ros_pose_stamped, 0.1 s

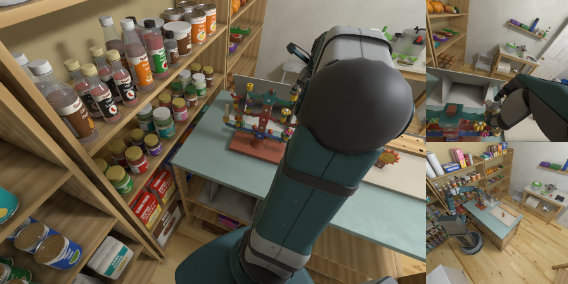R 459 -376 371, 28 15 -95, 33 -94 -5, 21, tips 15 22 124, 15 71 126, 6 44 73. Base. Head -23 49. Camera 12 143 776, 61 -26 -75, -39 -92 0
pose: {position: {x: 0.4587, y: -0.3760, z: 0.3709}, orientation: {x: -0.973, y: -0.163, z: -0.154, w: 0.050}}
gripper: {position: 0.0209}
thumb: {thumb_x: 0.0155, thumb_y: 0.0218, thumb_z: 0.1243}
index: {index_x: 0.0152, index_y: 0.0714, index_z: 0.1257}
middle: {middle_x: 0.0061, middle_y: 0.0439, middle_z: 0.0734}
base: {forward: 0.0000, left: 0.0000, turn_left: 0.000}
head: {pan: -0.399, tilt: 0.850}

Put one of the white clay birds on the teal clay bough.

pose: {position: {x: 0.4602, y: -0.3771, z: 0.3716}, orientation: {x: -0.969, y: -0.202, z: -0.059, w: 0.131}}
gripper: {position: 0.0202}
thumb: {thumb_x: 0.0156, thumb_y: 0.0211, thumb_z: 0.1243}
index: {index_x: 0.0151, index_y: 0.0710, index_z: 0.1257}
middle: {middle_x: 0.0060, middle_y: 0.0432, middle_z: 0.0739}
base: {forward: 0.0002, left: 0.0000, turn_left: 0.000}
